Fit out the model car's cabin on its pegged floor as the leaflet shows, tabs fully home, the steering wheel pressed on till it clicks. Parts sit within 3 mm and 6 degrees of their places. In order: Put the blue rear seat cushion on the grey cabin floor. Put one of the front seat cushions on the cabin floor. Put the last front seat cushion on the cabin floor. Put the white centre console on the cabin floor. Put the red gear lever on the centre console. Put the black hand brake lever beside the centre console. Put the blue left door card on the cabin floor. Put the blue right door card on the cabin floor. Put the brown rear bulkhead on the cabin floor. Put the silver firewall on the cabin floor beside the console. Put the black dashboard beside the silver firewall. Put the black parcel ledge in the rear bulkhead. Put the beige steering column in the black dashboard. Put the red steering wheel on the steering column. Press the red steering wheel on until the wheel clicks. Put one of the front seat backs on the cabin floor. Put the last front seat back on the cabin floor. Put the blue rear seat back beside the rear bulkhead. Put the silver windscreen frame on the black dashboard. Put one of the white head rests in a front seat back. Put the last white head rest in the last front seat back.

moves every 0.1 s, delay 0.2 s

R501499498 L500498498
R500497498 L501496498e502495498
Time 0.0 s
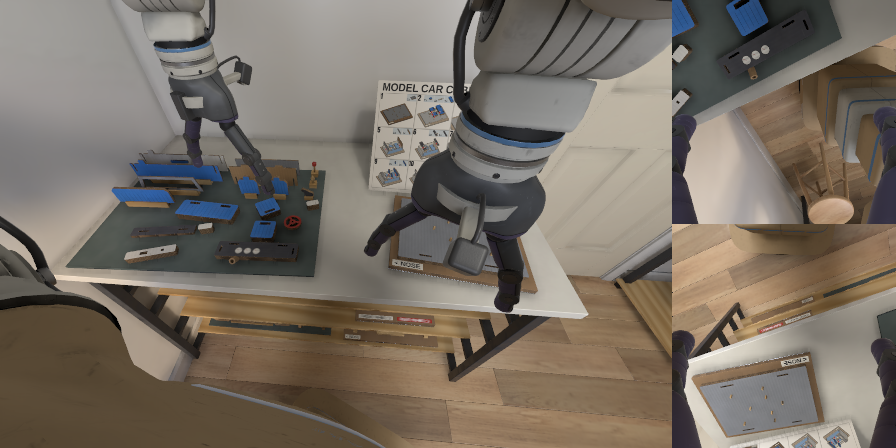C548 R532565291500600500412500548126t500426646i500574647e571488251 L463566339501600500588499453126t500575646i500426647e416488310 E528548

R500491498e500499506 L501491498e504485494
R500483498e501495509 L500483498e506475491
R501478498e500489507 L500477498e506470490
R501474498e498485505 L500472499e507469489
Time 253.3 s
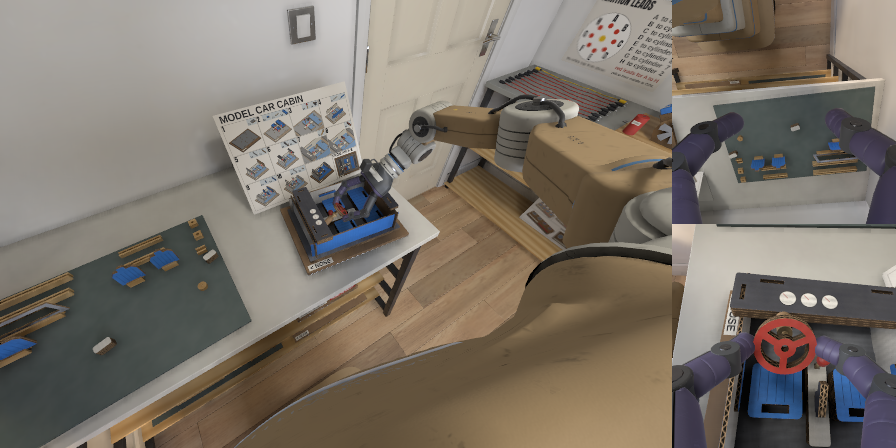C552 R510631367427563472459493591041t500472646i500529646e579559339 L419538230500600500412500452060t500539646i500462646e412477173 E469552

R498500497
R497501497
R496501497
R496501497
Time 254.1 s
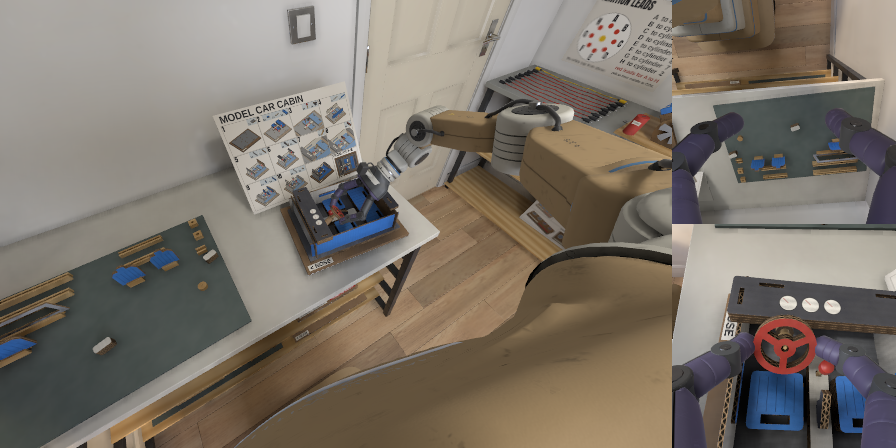C552 R507632366427562471459493591041t500472646i500529646e578560338 L419538230500600500412500452060t500539646i500462646e412477173 E469552

hold
Rt500505499i500493499
Rt500502500i500497500
Rt500499500i500501500
Rt500497500i500503500
Rt500495500i500505500
Rt500491500i500508500
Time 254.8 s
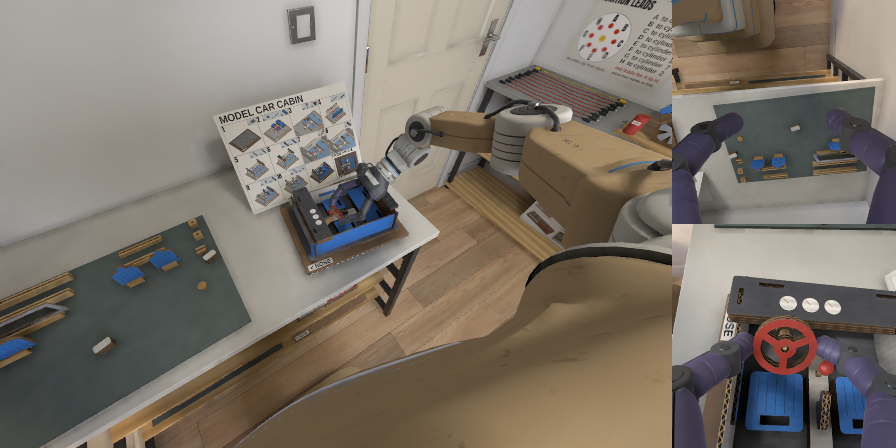C552 R507633366427562471459493591042t500471646i500530646e578560339 L419538230500600500412500452060t500539646i500462646e412477173 E469552

Rt500493500i500506500
hold
R501498499
R506494501
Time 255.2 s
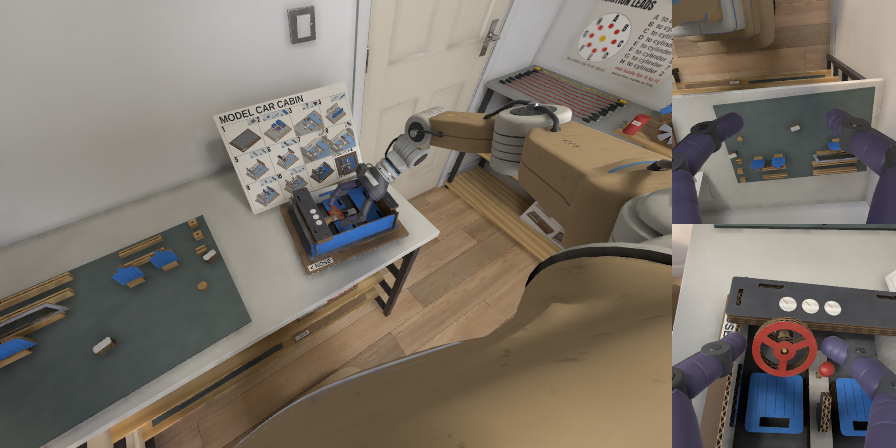C552 R507633366427562471459493591057t500463646i500536646e578560338 L419538230500600500412500452060t500539646i500462646e412477173 E469552

R510490503
R509490502498501498500
R506492501496503497500
R503495500496503498500
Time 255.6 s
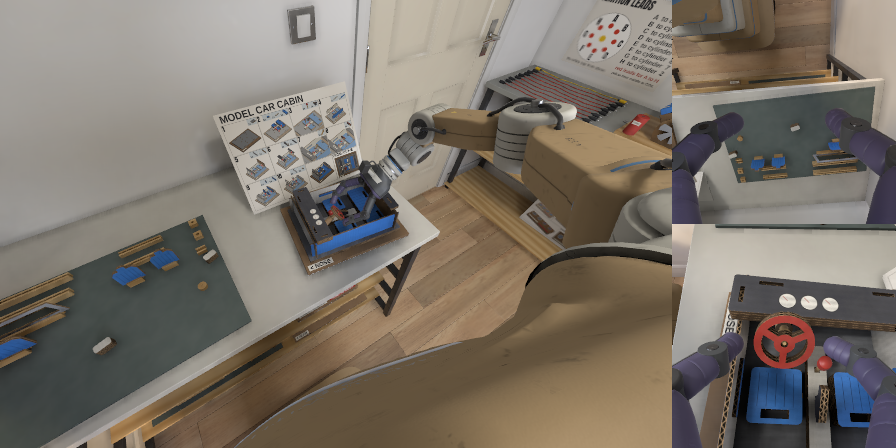C552 R509631367427562472459493591059t500462646i500537646e579559339 L419538230500600500412500452060t500539646i500462646e412477173 E469552

hold
hold
Rt500505500i500495500
hold
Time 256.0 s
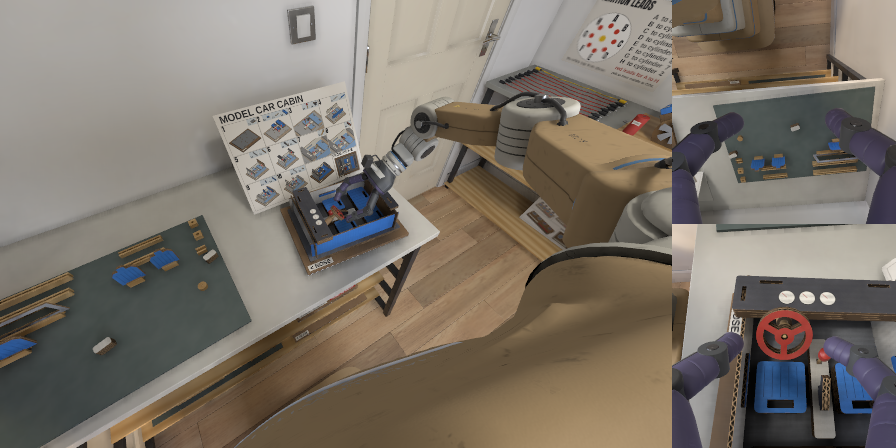C552 R511629368428562471462499592059t500462646i500537646e579558339 L419538230500600500412500452060t500539646i500462646e412477173 E469552

Rt500505500i500495500
Rt500505500i500495500
Rt500505500i500495500
Rt500505500i500495500
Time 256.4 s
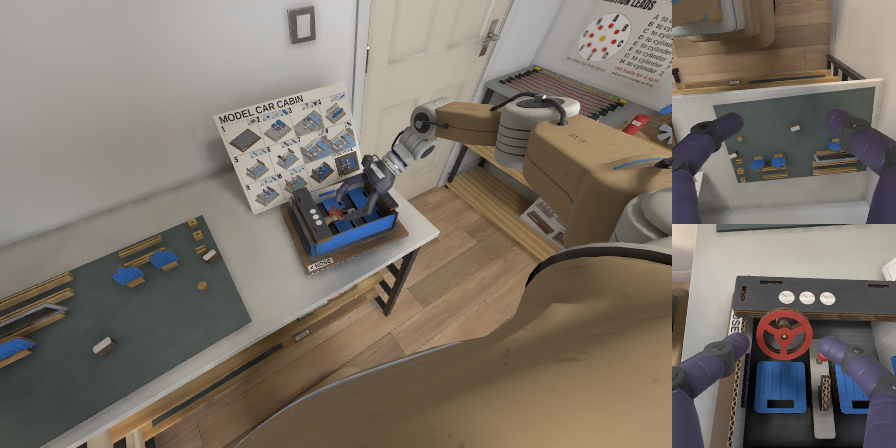C552 R511629368428562471462499592049t500467646i500533646e579558339 L419538230500600500412500452060t500539646i500462646e412477173 E469552

Rt500505500i500495500
Rt500505500i500495500
Rt500505500i500495500
Rt500505500i500495500
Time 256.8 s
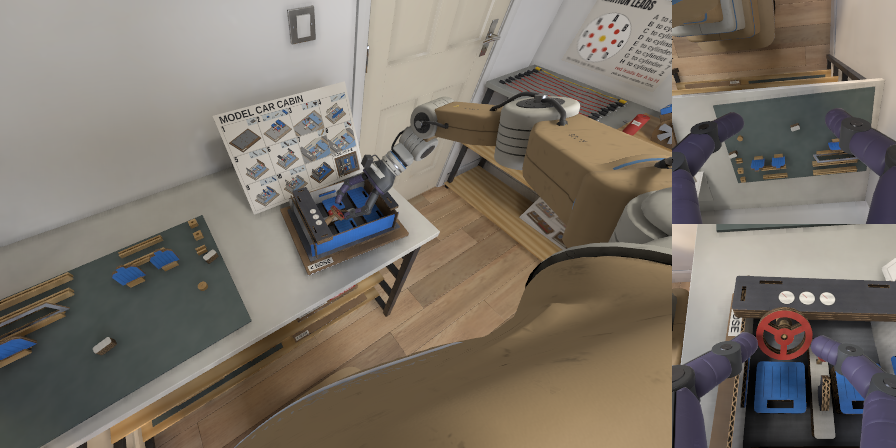C552 R511629368428562471462499592037t500473646i500527647e579558339 L419538230500600500412500452060t500539646i500462646e412477173 E469552

Rt500505500i500495500
Rt500505500i500495500
Rt500505500i500495500
Rt500505500i500495500
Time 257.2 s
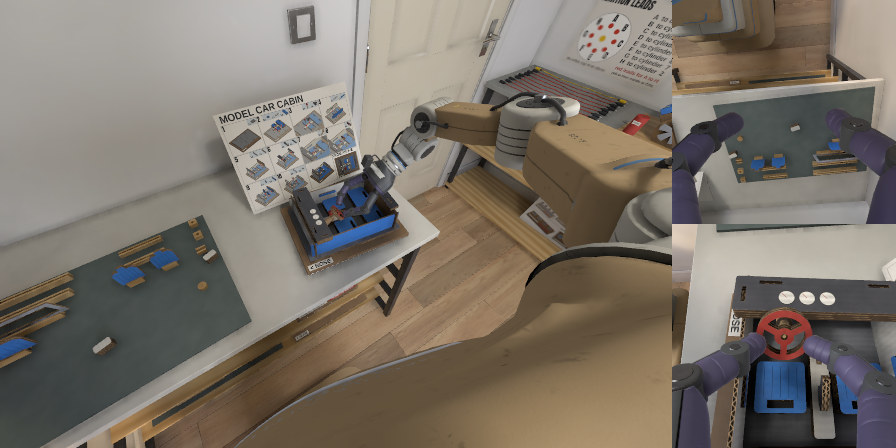C552 R511629368428562471462499592025t500479646i500522647e579558339 L419538230500600500412500452060t500539646i500462646e412477173 E469552

Rt500505500i500495500
Rt500505500i500495500
Rt500505500i500495500
Rt500505500i500495500
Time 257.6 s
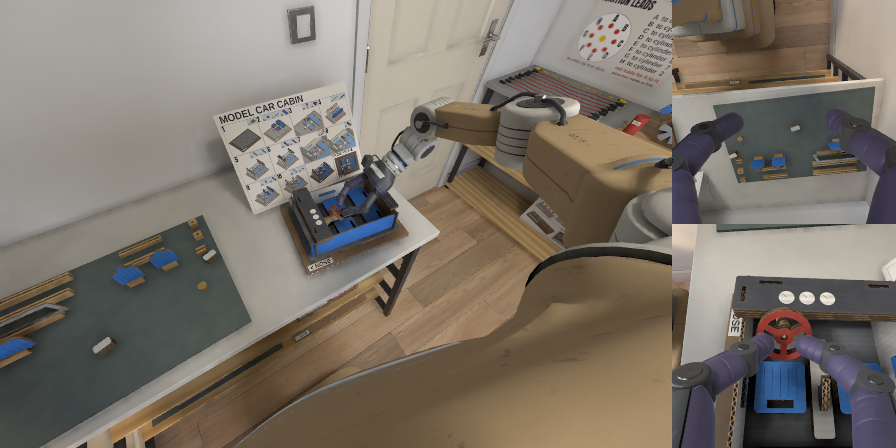C552 R511629368428562471462499592014t500486646i500516647e579558339 L419538230500600500412500452060t500539646i500462646e412477173 E469552

Rt500505500i500495500
Rt500505500i500495500
Rt500504500i500495500
Rt500503500i500495500
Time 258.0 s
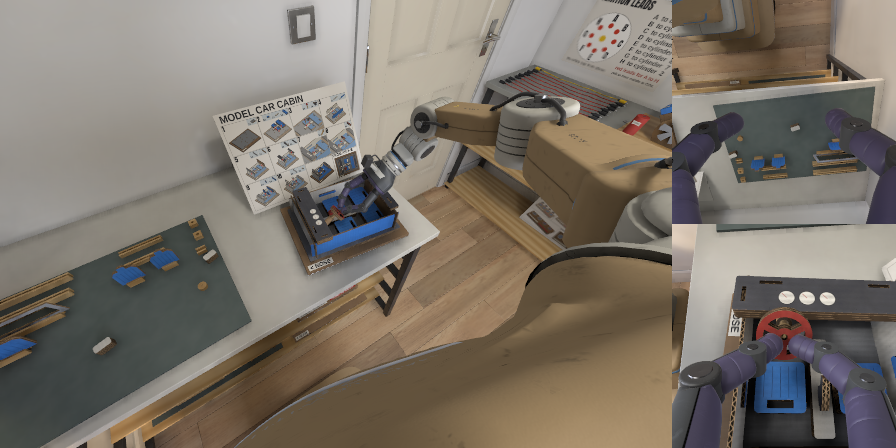C552 R511629368428562471462499592002t500492646i500510647e579558339 L419538230500600500412500452060t500539646i500462646e412477173 E469552

Rt500503499i500495498
Rt500512495i500483492
Rt500507497i500491496
Rt500504498i500495498
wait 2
R499499498i500495498
R499499498500499501500t500503499
R498500498
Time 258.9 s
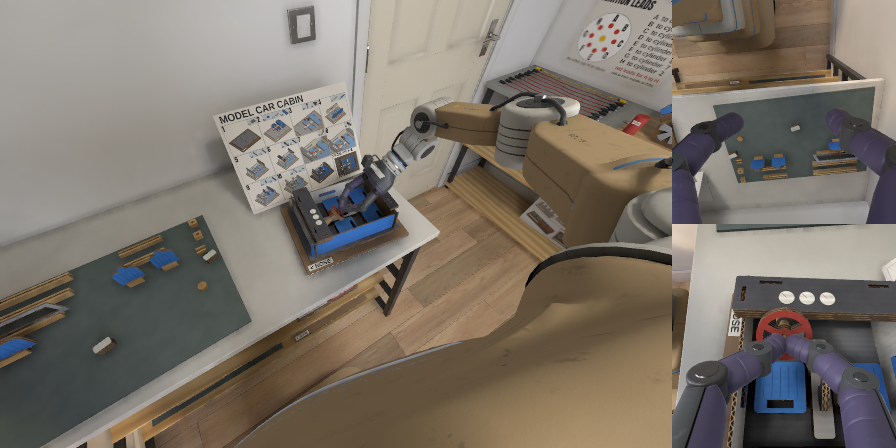C552 R511629368428562471462499592000t500495646i500507647e579558339 L419538230500600500412500452060t500539646i500462646e412477173 E469552

R497501498500500500500
R497501497t500503498i500496498
R497500497
R497501497t500507496i500490495
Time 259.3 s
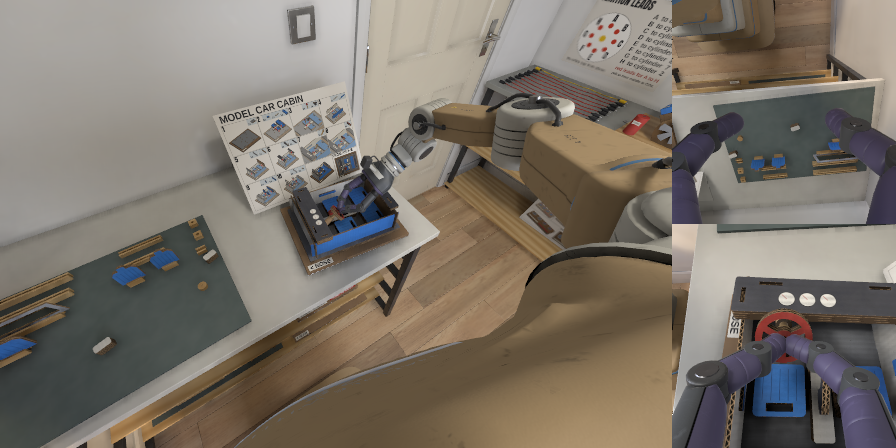C552 R510630367427562470461498592000t500494646i500507647e578558339 L419538230500600500412500452060t500539646i500462646e412477173 E469552

R496502496t500516491i500476487
R495503496t500524485i500465476
R495503496
R494504495
